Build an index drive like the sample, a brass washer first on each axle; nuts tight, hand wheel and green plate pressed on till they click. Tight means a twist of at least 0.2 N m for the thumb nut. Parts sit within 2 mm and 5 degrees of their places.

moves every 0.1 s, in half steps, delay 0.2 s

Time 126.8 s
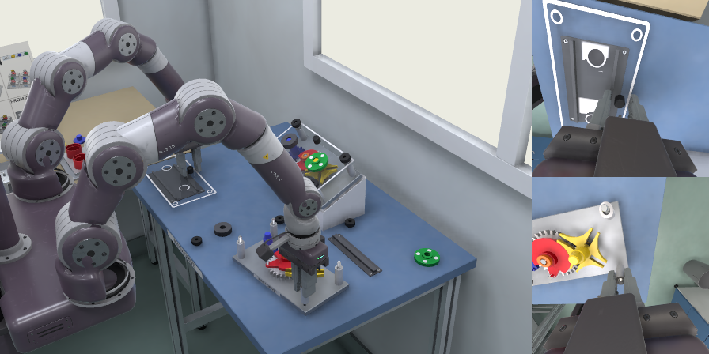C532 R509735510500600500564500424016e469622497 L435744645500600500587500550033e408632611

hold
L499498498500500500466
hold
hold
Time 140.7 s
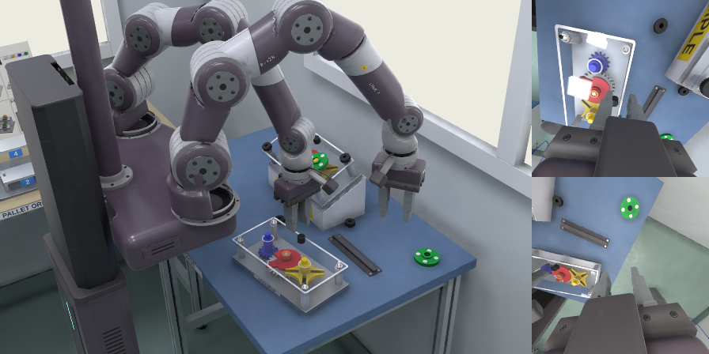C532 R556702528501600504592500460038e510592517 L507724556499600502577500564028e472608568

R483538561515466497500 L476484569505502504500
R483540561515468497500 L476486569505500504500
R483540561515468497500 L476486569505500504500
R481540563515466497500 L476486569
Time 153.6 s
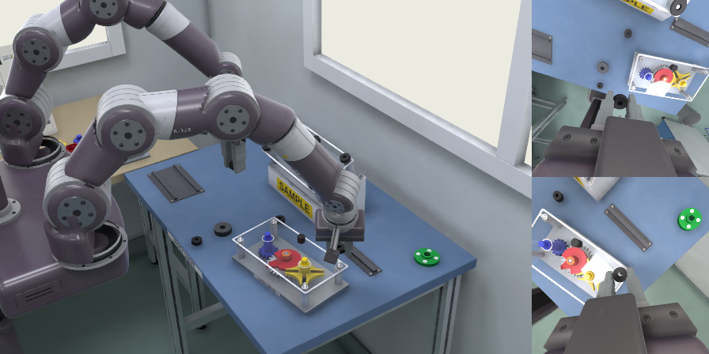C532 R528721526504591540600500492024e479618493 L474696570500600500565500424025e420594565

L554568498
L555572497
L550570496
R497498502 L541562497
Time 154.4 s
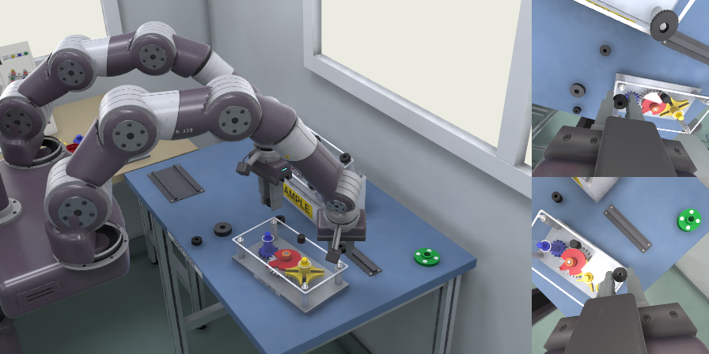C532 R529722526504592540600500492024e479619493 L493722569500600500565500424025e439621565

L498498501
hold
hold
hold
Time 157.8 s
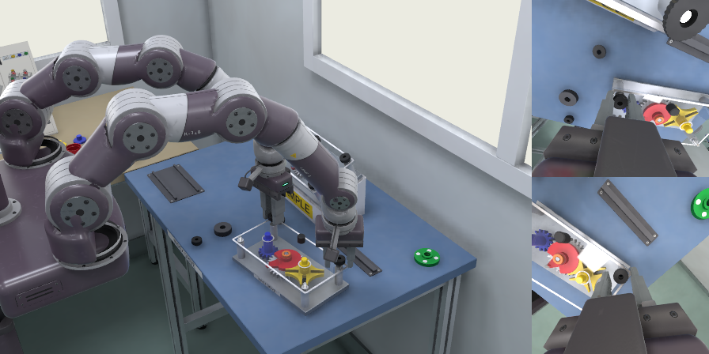C532 R528729526502597524600500493036e481622499 L493731569500600498565499424024e441627566

R498498504485500503500
R497498502487500502500
R497498502486500500500
R498498501484500501500
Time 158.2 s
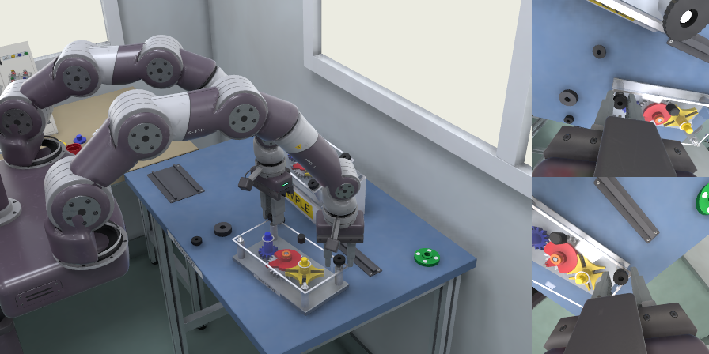C532 R528730526500599513600501493036e481623503 L493731569500600498565499424024e441627566

R498500501487500502500
R498498501491500501500
hold
R498498501497500499500
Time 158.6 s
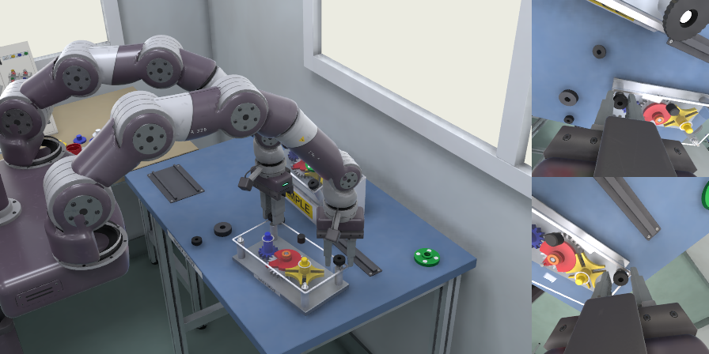C532 R528730526499600502600501492036e481625506 L493731569500600498565499424024e441627566

hold
hold
hold
R496498501500500500464
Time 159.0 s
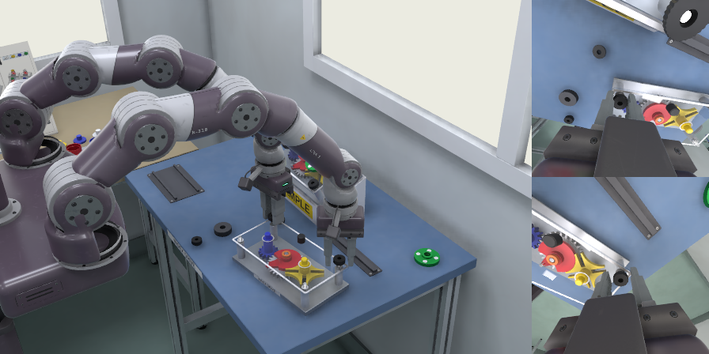C532 R528730526499600499600501492036e481625507 L493731569500600498565499424024e441627566

hold
hold
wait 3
R496498501500544500500 L498500501500538500500
R496498501500588500500 L498500501502578499500
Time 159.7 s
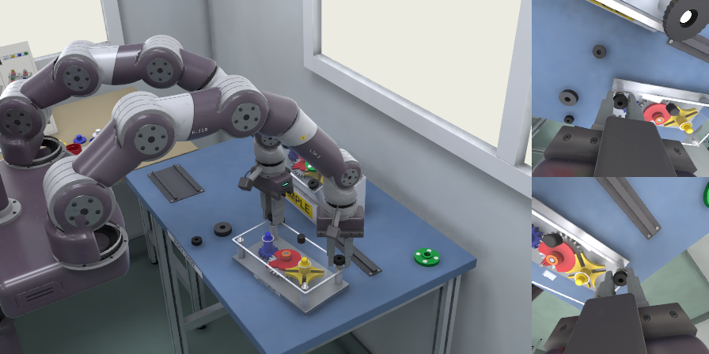C532 R528730526499600499600501493024e481625507 L493731569500600498565499424024e441627566

R496498501500604500500 L498500501501590497500
R496498501500606500500 L497500502501592497500
R496498501500606500500 L497500502501594497500
R496498501500606500500 L497500502501592497500
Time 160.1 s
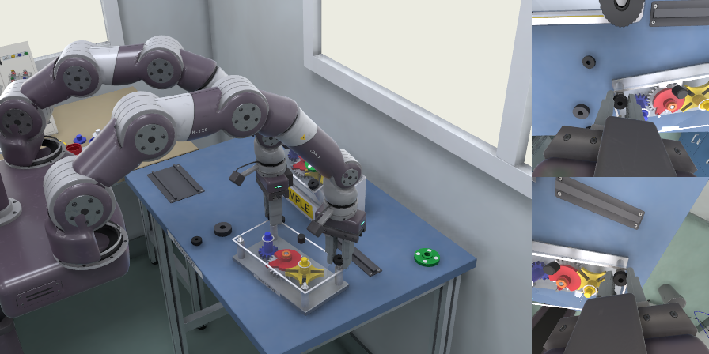C532 R528730526499600500582500443024e481625507 L493731569499600498524498403024e441628566

R494498502500606500500 L497500502501592497500
R494498502499604498500 L497500502501592497500
R494498502499604498500 L497500502499592496500
R495498503500606500500 L497500502499592496500
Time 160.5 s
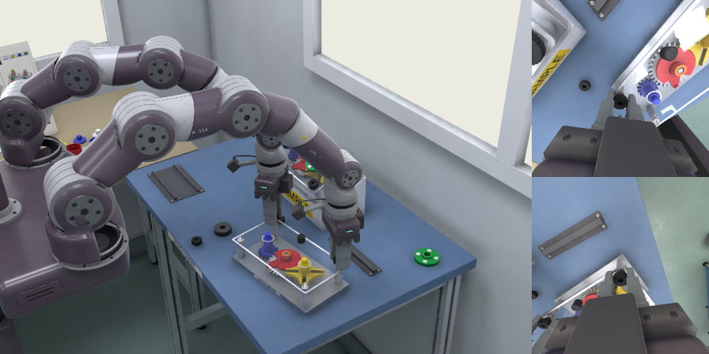C532 R528730526499600500516500401024e481625507 L493731569499600498455498411024e441628566

R495498503500606500500 L497500502501592497500
R495498503500606500500 L497500502501592497500
R495498503500606500500 L498500501501592497500
R495498503500606500500 L498500501499592496500
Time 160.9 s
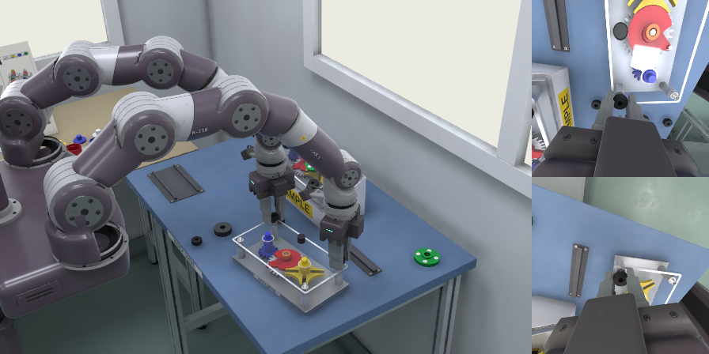C532 R528730526500600500440499420024e481625507 L493731569499600498408498461024e441628566

R496498505500606500500 L498500501499592496500
R496498505500604500500 L499500503499592496500
R496498505500604500500 L499500503499592496500
R496498505500606500500 L499500503499592496500
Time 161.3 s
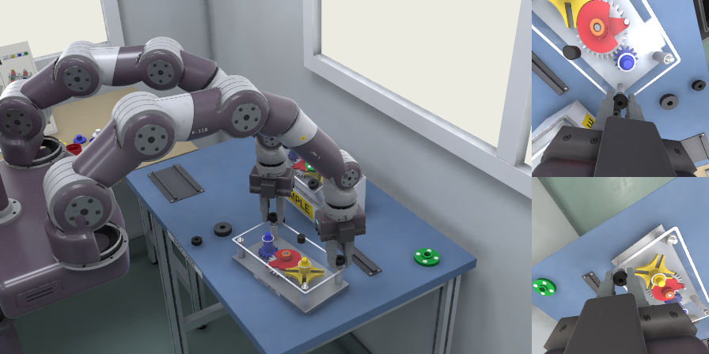C532 R528730526499600500401499488024e481625507 L493731569498600499405499531024e441628566

R498498504500606500500 L499500503498590494500
R498498504500598500500 L499500503497584495500
R498498504500562500500 L498498501498552497500
R498498504500522500512 L498498501499518498511
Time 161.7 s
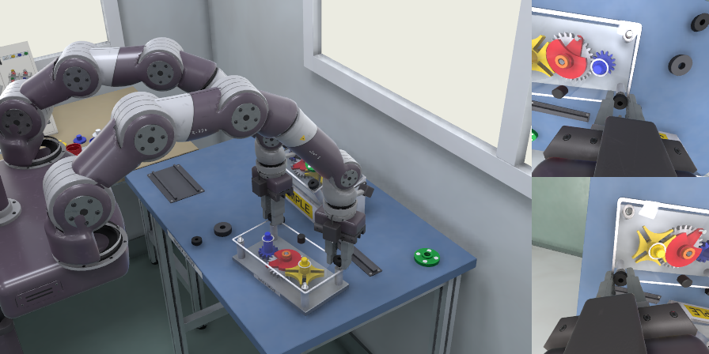C532 R528730526499600500422500563024e481625507 L493731569499600499448500585024e441628565

hold
hold
L498498501
R497496499500492500500 L497498499499492498500
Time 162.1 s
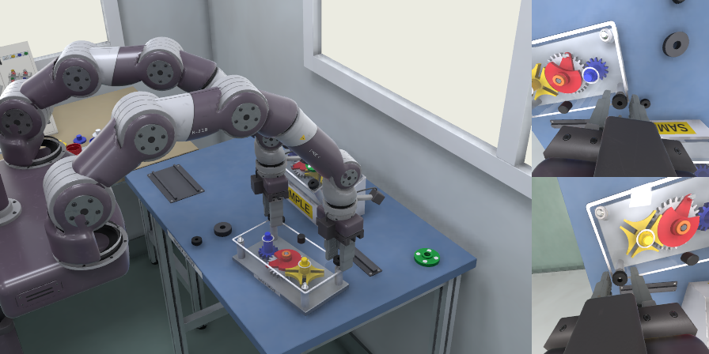C532 R528730526499600500442500581036e481625507 L493731569499600499469500595035e441628565

R497496499500454500500 L497498499500454500500
R498498501500412500500 L498498501501412502500
R498498501500396500500 L498498501499394503500
R497498499500392500500 L497498499498392501500
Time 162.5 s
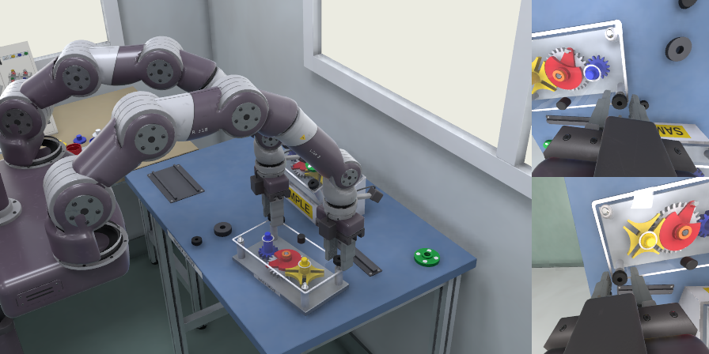C532 R528730526499600500430500572036e481625507 L493731569499600499455501589035e441628566

R497498499500392500500 L497498499500392500500
R497498499500392500500 L497498499501392502500
R497496499500392500500 L497498499499392503500
R498496501500392500500 L498498501499392503500
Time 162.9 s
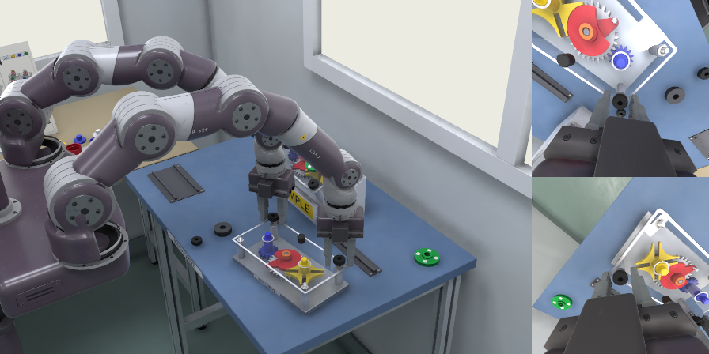C532 R528730526499600499400499498036e481625507 L493731569500600498404500528035e441628566

R497498502500392500500 L497498502499392503500
R497498502501392502500 L497498502499394503500
R497498499501392502500 L497498499501394502500
R497498499500392500500 L497498499501392502500
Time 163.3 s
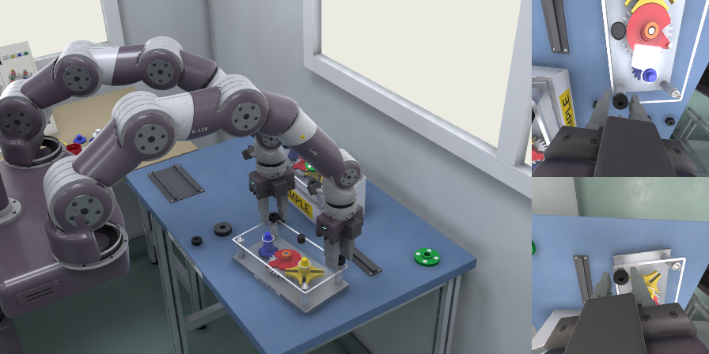C532 R528730526500600499434499425036e481625507 L493731569499600498415499447035e441628566

R497498499500392500500 L497498499499392503500
R498498501500392500500 L497498502498392501500
R498498501500392500500 L497498502500392500500
R496498501500392500500 L497498499499392503500
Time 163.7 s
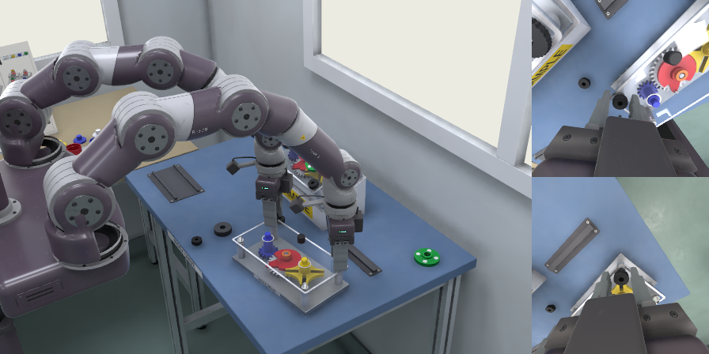C532 R528730526499600500512500401036e481625507 L493731569499600499481498402035e441628566

R497498499500392500500 L497498499499392503500
R497496499500392500500 L498498501499392503500
R498496501500392500500 L498498501500392500500
R498498501500392500500 L497498499500392500500
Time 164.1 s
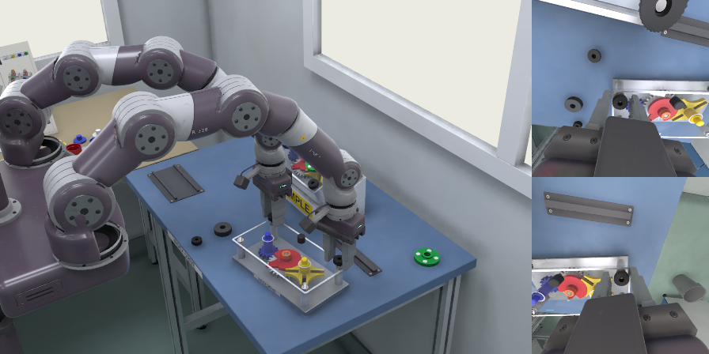C532 R528730526499600500581501442036e481625507 L493731569499600499560499420035e441628566

R496498501500394500500 L496498501499392503500
R496498501500394500500 L497498502499392503500
R497498499500392500500 L498498501501392502500
R498498501502392499500 L497498499501392502500
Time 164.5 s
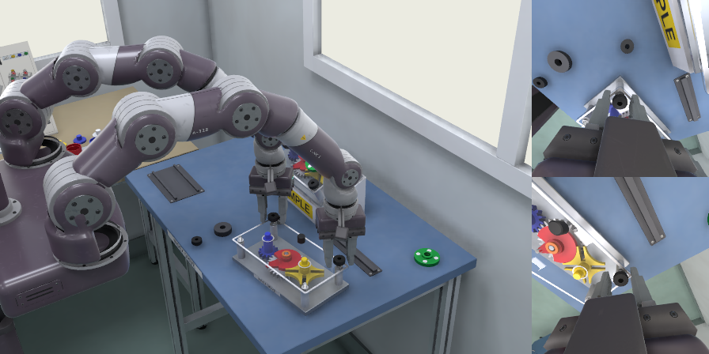C532 R528730526499600500598501521036e481625507 L493731569500600499600500491035e441628566

R498496501502392499500 L497498499500392500500
R497496499500392500500 L497498499500392500500
R497498499500392500500 L496498501499392503500
R498498501500400500500 L497498502499400503500
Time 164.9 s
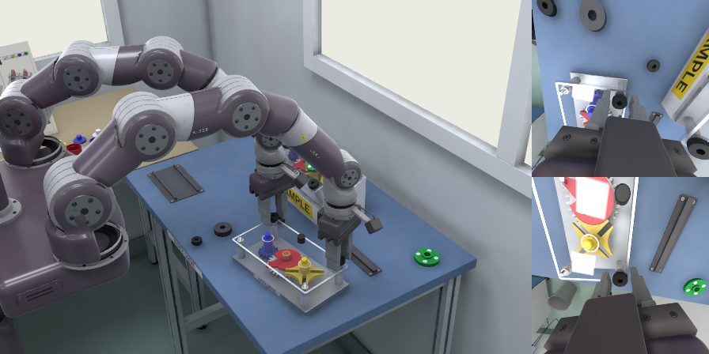C532 R528730526499600500550501586036e481625507 L493731569500600499574501568035e441628565

R498498501500438500500 L498498501500440500500
L497498499500480500500
L497498499
hold
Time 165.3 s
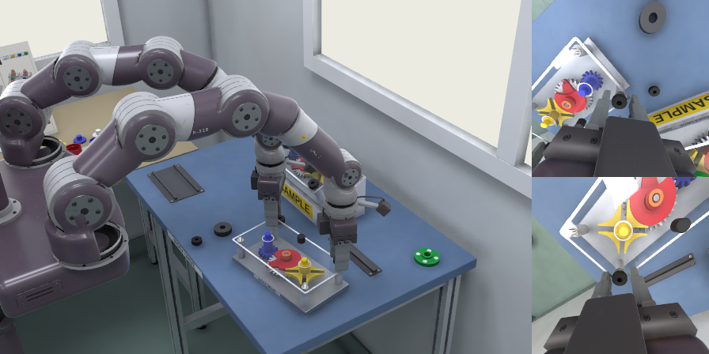C532 R528730526499600499485501599036e481625507 L493731569499600499515501599035e441628566

hold
R497498499500500500464 L498498501500500500464
hold
hold
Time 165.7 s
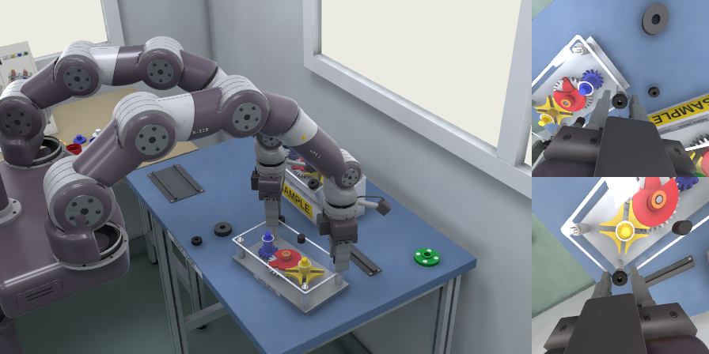C532 R528730526499600499484500599031e481625507 L493731569499600499514502599033e441628566

hold
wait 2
R497498502502546499500 L497498502501546497500
R497498502500592500500 L497498502501594497500
R497498502500606500500 L497498502501608497500
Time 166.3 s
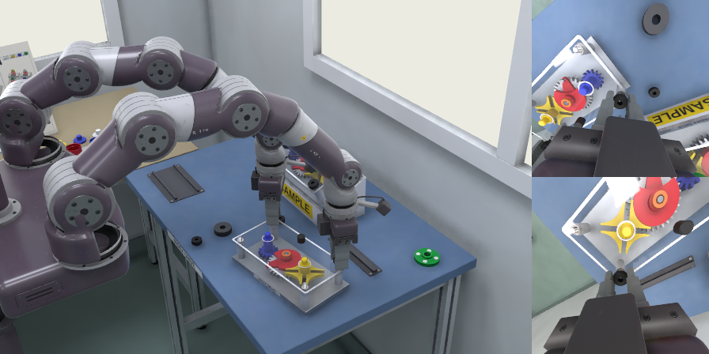C532 R528730526499600499489501599024e481625507 L493731569499600499518502598024e441628566

R497498502499608498500 L497498502499608496500
R497498502499610498500 L498498501499608496500
R497498502500610500500 L498498501501608497500
R497498502500608500500 L498498501501610497500
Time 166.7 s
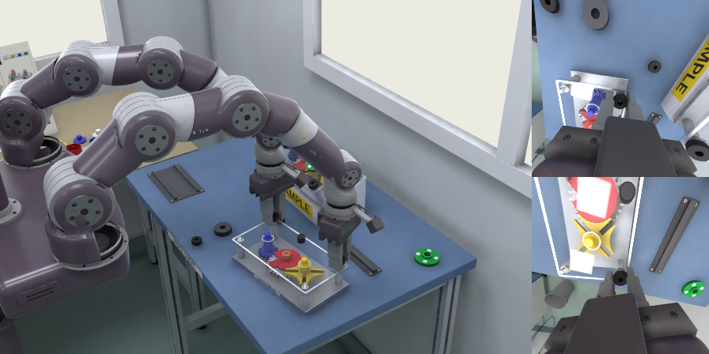C532 R528730526499600500564501577024e481625507 L493731569499600498584501554024e441628566

R497498502500608500500 L498498501499610496500
R497498502500610500500 L499498503499608496500
R497498502500610500500 L499498503499606496500
R497498502500608500500 L499498503498608494500
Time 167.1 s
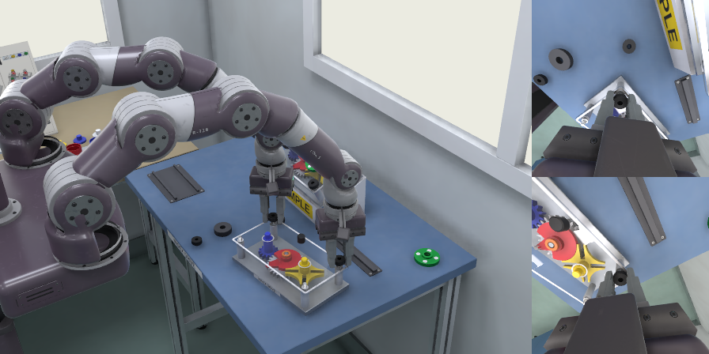C532 R528730526499600500600501504024e481625507 L493731569499600499596501473024e441628565

R497498502500608500500 L499498503497608495500
R497498502500608500500 L498498501498608497500
R497498502500608500500 L498498501498608497500
R497498502500608500500 L498498501498608497500
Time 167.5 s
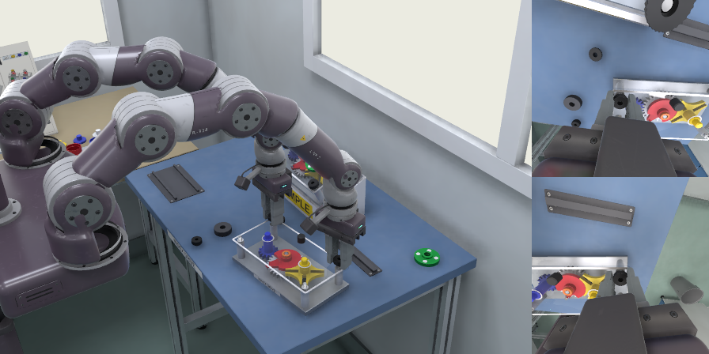C532 R528730526499600500570501429024e481625507 L493731569499600499545500411024e441628565

R497496502500608500500 L498498501498608497500
R497496502500608500500 L498498501498608497500
R497498502500608500500 L498498501498608497500
R497498502500608500500 L498498501498608497500
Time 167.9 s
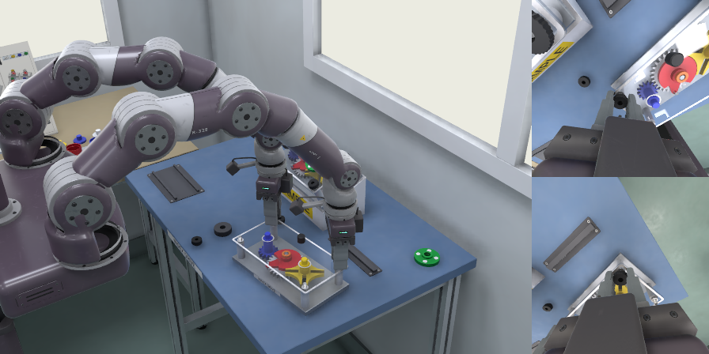C532 R528730526500600500494500400024e481625507 L493731569499600499464499407024e441628565

R497498502500608500500 L498498501498608497500
R497496502500608500500 L498498501501608497500
R497496502500608500500 L498498501501608497500
R497496502500608500500 L498498501499608496500
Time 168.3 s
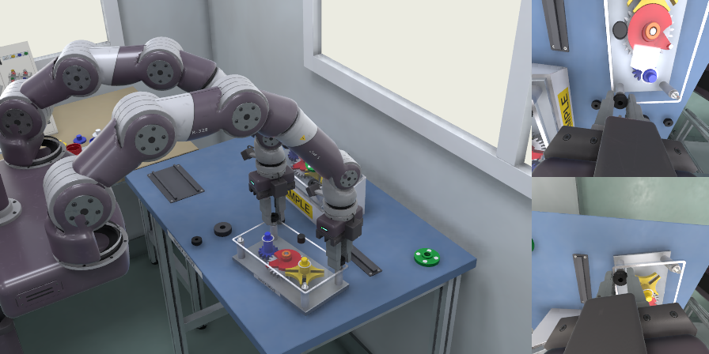C532 R528730526500600500422500437024e481625507 L493731569499600498407498463024e441628566

R497496502500608500500 L498498501499608496500
R497496502500608500500 L498498501499608496500
R497496502500608500500 L498498501498608494500
R497496502500610500500 L498498501497608495500
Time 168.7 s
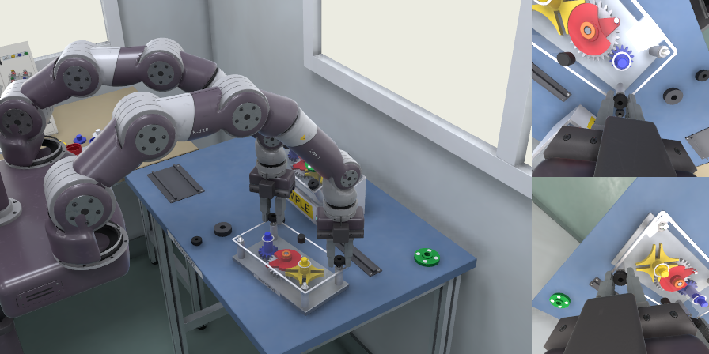C532 R528730526500600500401500515024e481625507 L493731569498600499410499544024e441629565

R497496502500602500500 L498498501498600497500
R497496502500562500500 L498498501498562497500
R497496502500520500512 L498498501498520497512
hold
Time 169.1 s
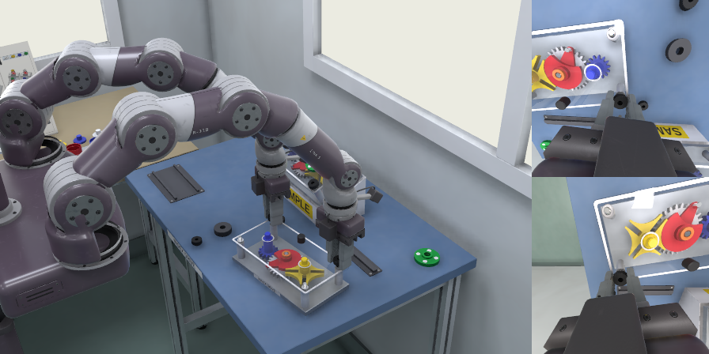C532 R528730526499600500439500579024e481625507 L493731569498600500465500594024e441629565

hold
hold
R497498499500492500500 L497498499500492500500
R497498499500454500500 L497498499500454500500
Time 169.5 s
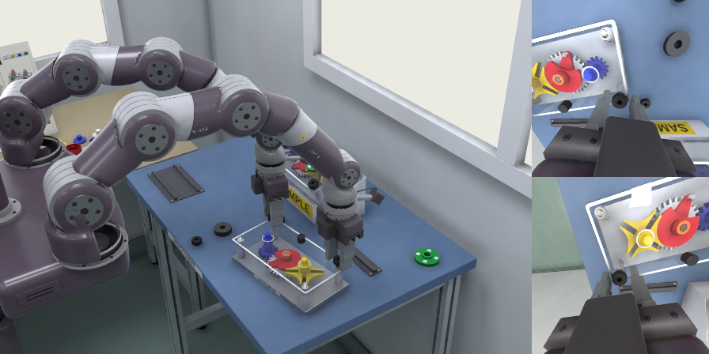C532 R528730526499600499442500581036e481625507 L493731569499600499469501595036e441628566

R498498501500412500500 L497500499498414501500
R498498501500396500500 L496500501499396503500
R497498499500392500500 L496498501499392503500
R497498499500392500500 L497496499501392502500
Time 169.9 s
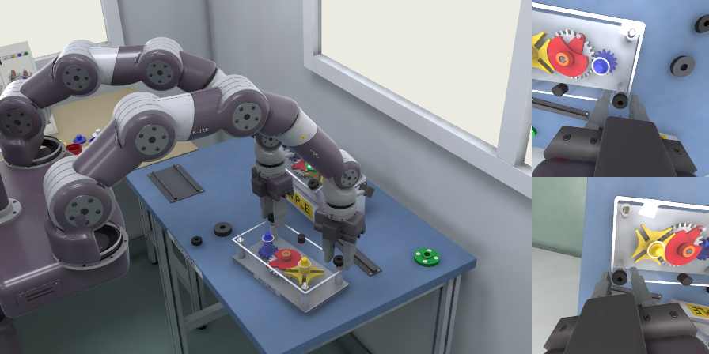C532 R528730526499600499412500548036e481625507 L493731569499600498431501572036e440628566

R498496501500392500500 L498498501501392502500
R498496501500392500500 L498498501499392503500
R497498499500392500500 L498498501499392503500
R497498499501392502500 L497498499501392502500
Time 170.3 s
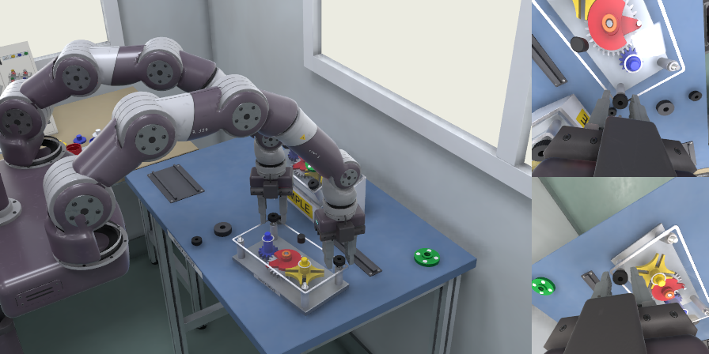C532 R528730526500600499406499467036e481625508 L493731569499600499400499497036e441628565

R497498499501392502500 L497498499501392502500
R498498501500392500500 L496498501498392501500
R498498501500392500500 L497498502498392501500
R497496502500392500500 L498498501499392503500
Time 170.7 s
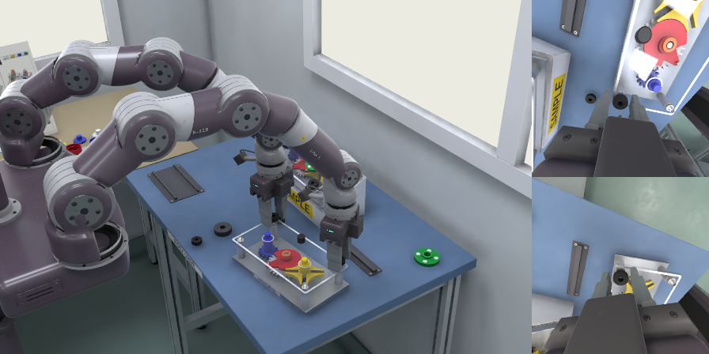C532 R528730526499600500461499408036e481625507 L493731569499600499435499424036e441628565

R496496501500392500500 L497498499499392503500
R497498499500392500500 L497498499501392502500
R497498499500392500500 L497498499501392502500
R498498501500392500500 L498498501498392501500
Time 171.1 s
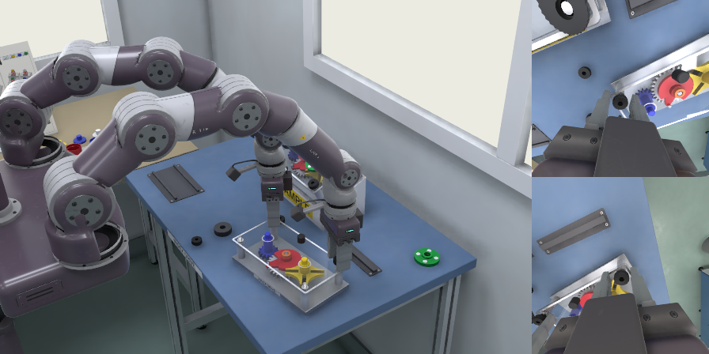C532 R528730526499600500542500409036e481625507 L493731569500600498513498401036e441628566

R498498501500392500500 L498498501498392501500
R497498499500392500500 L497498502499392503500
R497496499500394500500 L497498499501394502500
R497496499500394500500 L497498499501392502500
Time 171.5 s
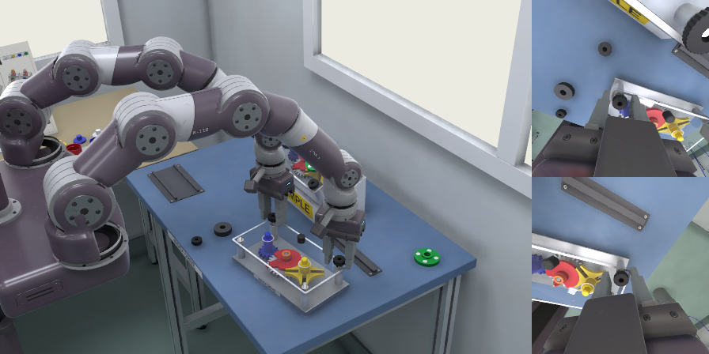C532 R528730526499600500595501470036e481625507 L493731569500600498582499443036e441628566

R498498501500392500500 L497498499498392501500
R497498502500392500500 L498498501500392500500
R496498501500392500500 L497498502501392502500
R497498499502392499500 L497496502499392503500
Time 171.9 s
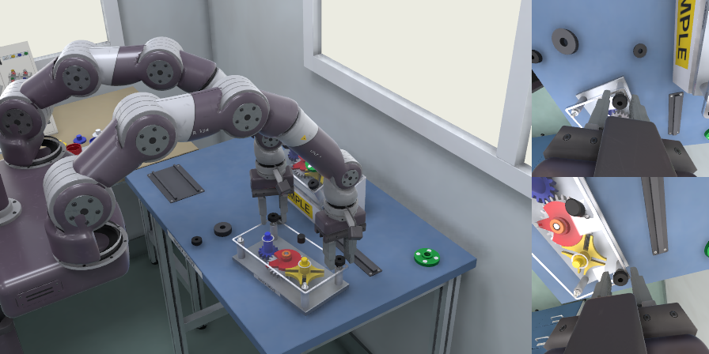C532 R528730526499600499587501550036e482625507 L493731569500600498598501522036e441628566

R497498499502392499500 L497498499498392501500
R497498499500392500500 L497498499501392502500
R498496501500400500500 L498498501501400502500
R498496501500438500500 L498498501500440500500
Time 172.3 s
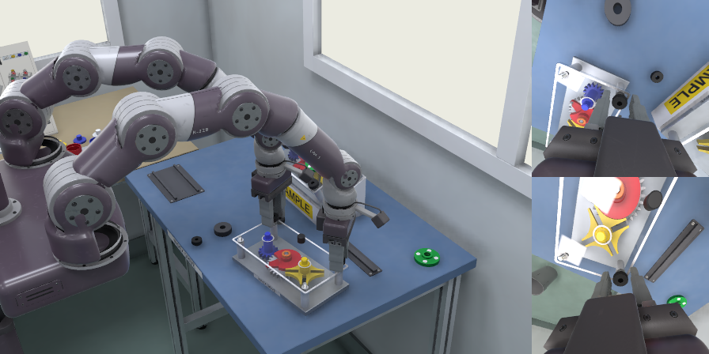C532 R528730526499600500521501598036e481625507 L493731569499600498549502587036e441628566

L497498499500480500500
R497498499500498500500
hold
hold
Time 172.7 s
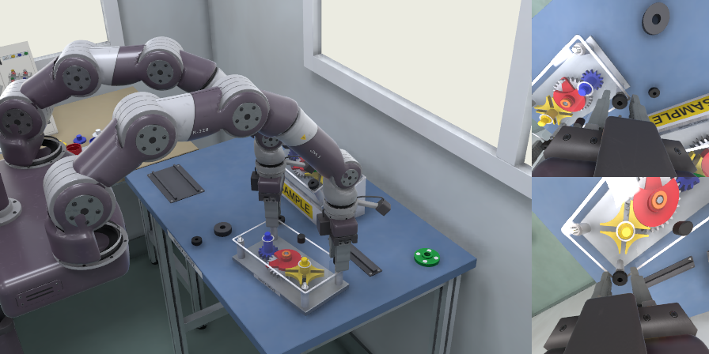C532 R528730526499600499483501599036e481625507 L493731569499600499513501599036e441628566

R498498501500500500464 L498498501500500500464
hold
hold
hold
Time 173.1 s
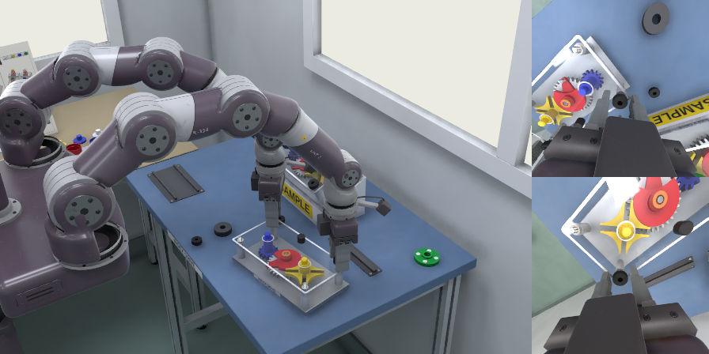C532 R528730526499600499483501599025e482625507 L493731569499600499513501599025e441628565

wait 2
R497498502499546498500 L497498502499546498500
R497498502499592498500 L497498502501594497500
R497498502499608498500 L497498502501608497500
R497498502499610498500 L497498502498608497500
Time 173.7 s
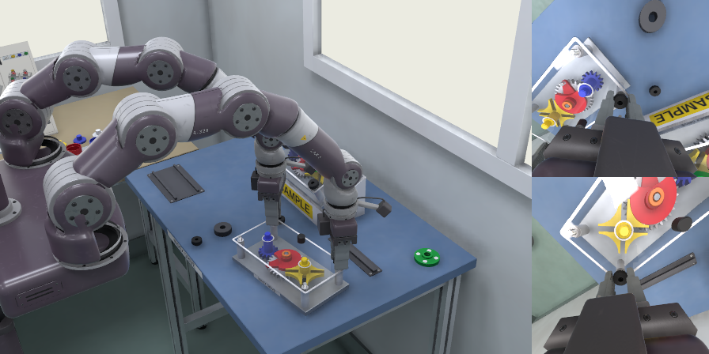C532 R528730526499600499497501600024e482625507 L493731569499600499528501596024e441628566

R497498502499610498500 L497498502499608496500
R497498502500608500500 L498498501501608497500
R497498502500608500500 L498498501501608497500
R497498502500610500500 L498498501499608496500
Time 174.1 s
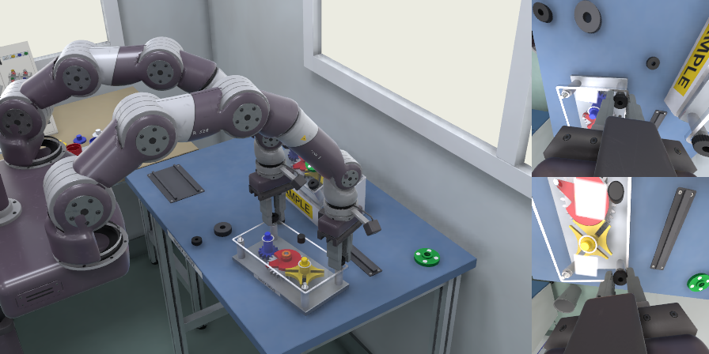C532 R528730526499600500572501569024e481625507 L493731569499600499590501544024e441628566

R497498502500610500500 L499498503499608496500
R497498502500608500500 L499498503499608496500
R497498502500608500500 L499498503499608496500
R497498502500610500500 L499498503499608496500
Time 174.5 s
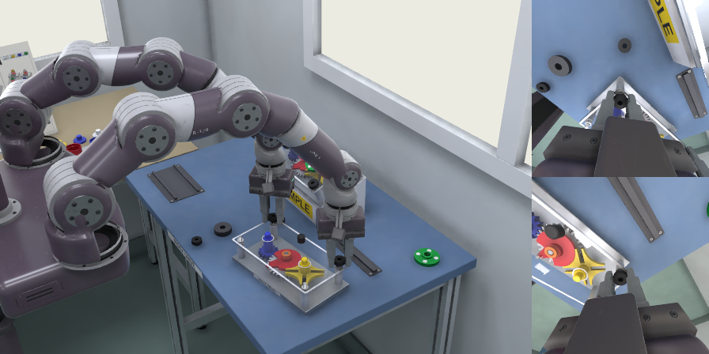C532 R528730526499600500600501493024e481625507 L493731569499600499593501464024e441628565

R497498502500610500500 L499498503498608497500
R497498502500608500500 L499498503498608497500
R497498502500608500500 L499498503497608495500
R497498502498608501500 L498498501497608495500
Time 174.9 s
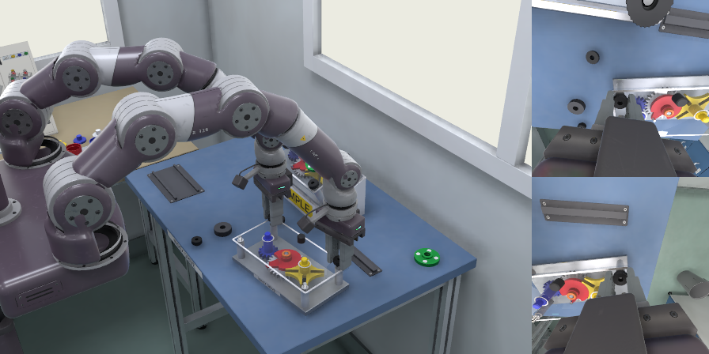C532 R528730526499600500562500422024e481625507 L493731569498600499536500407024e441629565

R497498502498608501500 L498498501498608497500
R497498502500610500500 L498498501498608497500
R497498502499610498500 L498498501498608497500
R497498502499608498500 L498498501501608497500
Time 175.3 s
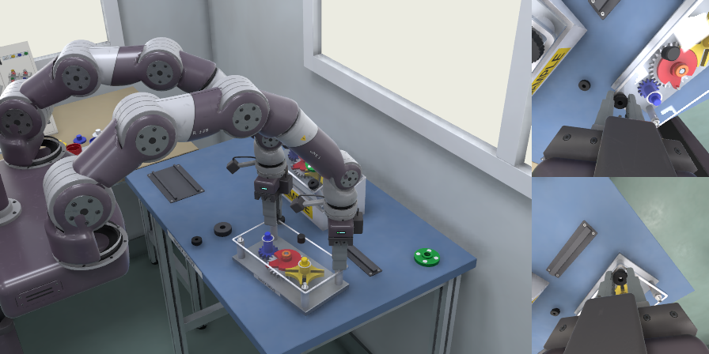C532 R528730526499600500484500401024e482625507 L493731569499600499455499411024e441628566

R497498502500608500500 L498498501501608497500
R497498502500608500500 L498498501499608496500
R497498502500608500500 L498498501499608496500
R497498502500610500500 L498498501499608496500
